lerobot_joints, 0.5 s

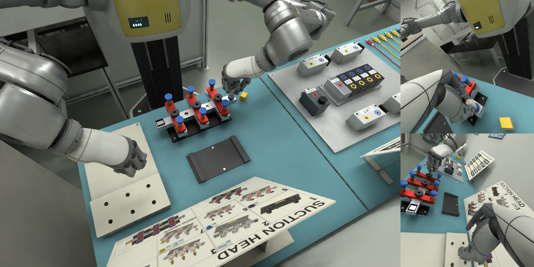R joints 102 63 -93 100 123 -44 -23, 666 -136 153, 0 0 -100, 34 94 0, 27, tips 14 21 134, 16 80 135, 7 47 80, -11 44 72. L joints 44 62 -23 126 116 -87 -40, 467 200 98, -2 -4 -100, 34 94 -4, 3, tips 16 -37 134, 18 -63 135, 7 -49 68, -11 -47 60. Torso joints 629. Base. Camera 911 -21 642, -50 13 -86, 25 97 0
{"right_j1.pos": 102.2, "right_j2.pos": 62.6, "right_j3.pos": -93.3, "right_j4.pos": 100.4, "right_j5.pos": 122.8, "right_j6.pos": -44.4, "right_j7.pos": -22.5, "right_grip.pos": 26, "right_thumb_x.pos": 13.7, "right_thumb_y.pos": 21.0, "right_thumb_z.pos": 134.0, "right_index_x.pos": 16.4, "right_index_y.pos": 80.4, "right_index_z.pos": 135.2, "right_middle_x.pos": 6.6, "right_middle_y.pos": 47.1, "right_middle_z.pos": 80.1, "right_ring_x.pos": -10.8, "right_ring_y.pos": 43.8, "right_ring_z.pos": 71.6, "left_j1.pos": 44.3, "left_j2.pos": 62.3, "left_j3.pos": -22.5, "left_j4.pos": 126.2, "left_j5.pos": 116.2, "left_j6.pos": -87.0, "left_j7.pos": -40.2, "left_grip.pos": 3, "left_thumb_x.pos": 16.3, "left_thumb_y.pos": -36.6, "left_thumb_z.pos": 133.7, "left_index_x.pos": 17.9, "left_index_y.pos": -62.6, "left_index_z.pos": 135.0, "left_middle_x.pos": 7.2, "left_middle_y.pos": -48.7, "left_middle_z.pos": 67.6, "left_ring_x.pos": -11.0, "left_ring_y.pos": -47.1, "left_ring_z.pos": 60.1, "t1.pos": 629.1, "forward.pos": 0.0, "left.pos": 0.0, "turn_left.pos": 0.0}

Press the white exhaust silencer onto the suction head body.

{"right_j1.pos": 102.2, "right_j2.pos": 62.6, "right_j3.pos": -93.3, "right_j4.pos": 100.4, "right_j5.pos": 122.8, "right_j6.pos": -44.4, "right_j7.pos": -22.5, "right_grip.pos": 26, "right_thumb_x.pos": 13.4, "right_thumb_y.pos": 21.2, "right_thumb_z.pos": 134.0, "right_index_x.pos": 16.4, "right_index_y.pos": 79.8, "right_index_z.pos": 135.2, "right_middle_x.pos": 6.5, "right_middle_y.pos": 47.2, "right_middle_z.pos": 80.3, "right_ring_x.pos": -10.8, "right_ring_y.pos": 43.8, "right_ring_z.pos": 71.7, "left_j1.pos": 43.8, "left_j2.pos": 62.3, "left_j3.pos": -22.7, "left_j4.pos": 126.4, "left_j5.pos": 115.7, "left_j6.pos": -86.8, "left_j7.pos": -40.5, "left_grip.pos": 0, "left_thumb_x.pos": 18.3, "left_thumb_y.pos": -51.6, "left_thumb_z.pos": 128.7, "left_index_x.pos": 19.2, "left_index_y.pos": -47.8, "left_index_z.pos": 129.9, "left_middle_x.pos": 7.2, "left_middle_y.pos": -48.7, "left_middle_z.pos": 67.5, "left_ring_x.pos": -11.0, "left_ring_y.pos": -47.2, "left_ring_z.pos": 60.0, "t1.pos": 629.1, "forward.pos": -0.1, "left.pos": -0.2, "turn_left.pos": 0.0}
